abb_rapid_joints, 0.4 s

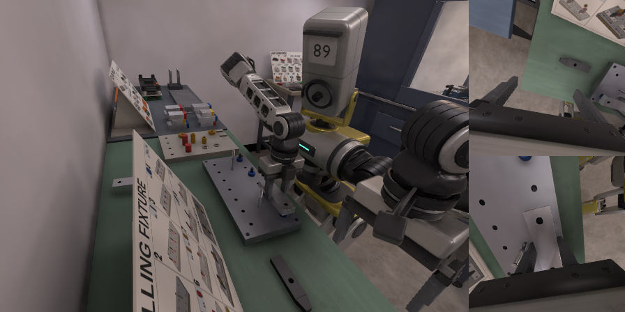R joints 134 -3 -102 102 -47 72 8, 268 90 37, 0 0 -100, -100 9 0, 40. L joints 162 69 -130 99 -63 115 -152, 336 391 154, 0 0 -100, 0 -100 0, 110. Torso joints 240. Base. Camera 632 474 449, -43 -75 -50, -88 47 6
T_ROB_R: MoveAbsJ [134.2,-3.1,-101.9,101.6,-46.9,71.5,7.7], vmax, fine, tool0;
T_ROB_R: g_MoveTo 39.5;
T_ROB_L: MoveAbsJ [161.8,69.0,-129.6,99.1,-63.0,115.0,-152.3], vmax, fine, tool0;
T_ROB_L: g_MoveTo 110.0;
Set_torso [239.7];
Set_base [0.0,0.0,0.0];

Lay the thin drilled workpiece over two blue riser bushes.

T_ROB_R: MoveAbsJ [133.7,-3.4,-102.6,102.2,-47.7,70.4,8.1], vmax, fine, tool0;
T_ROB_R: g_MoveTo 23.8;
